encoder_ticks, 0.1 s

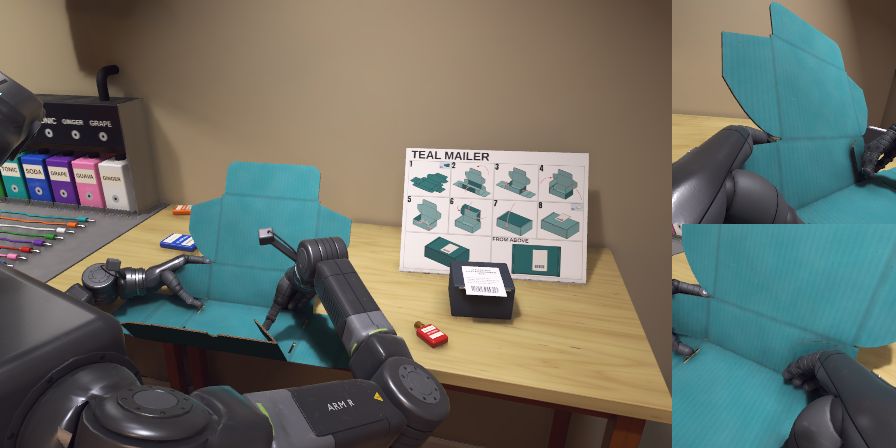R joints 67 17 -63 83 68 -62 41, 528 73 40, -30 42 -85, 89 44 -9, 93, tips 16 -8 124, 21 100 126, 4 100 125, -13 100 122, -28 98 106. L joints 13 31 6 92 99 -47 -15, 537 266 29, 31 -83 -46, -89 -8 -45, 79, tips 22 -1 124, 21 -95 125, 4 -94 125, -13 -95 121, -28 -96 106. Torso joints 261. Base. Camera -129 -514 608, 76 51 -40, 55 -84 -2
2815,2244,1336,2991,2821,1343,2509,93,16,-8,124,21,100,126,4,100,125,-13,100,122,-28,98,106,2194,2401,2120,3093,3169,1517,1877,79,22,-1,124,21,-95,125,4,-94,125,-13,-95,121,-28,-96,106,261,0,0,2048

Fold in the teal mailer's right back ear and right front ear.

2816,2243,1337,2987,2824,1343,2505,82,16,1,126,21,96,127,4,98,126,-12,99,122,-28,99,105,2191,2394,2121,3084,3176,1509,1853,92,10,12,119,21,-96,125,4,-95,125,-12,-96,121,-28,-97,107,261,0,0,2048
